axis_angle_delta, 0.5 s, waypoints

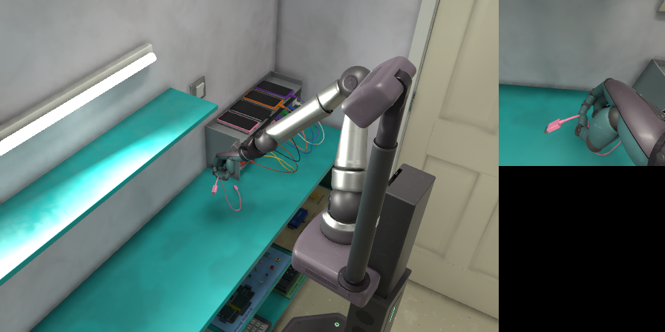R 519 56 1025, 9 50 -86, 99 -17 0, 0, tips 16 40 105, 20 49 107, 6 45 62, -10 43 56, -22 42 51. Base. Camera -342 1022 2165, 46 -61 -64, -79 -61 1

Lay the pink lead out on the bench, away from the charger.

position: -4.4 17.0 -11.2; rotation: -0.10 0.00 1.00 8.9; thumb: 0.3 1.4 -0.8; index: 0.3 -1.2 -0.9; middle: 0.0 0.0 0.1; ring: 0.0 0.0 0.0; little: 0.1 -0.1 0.1
base: 0.0 0.0 0.0
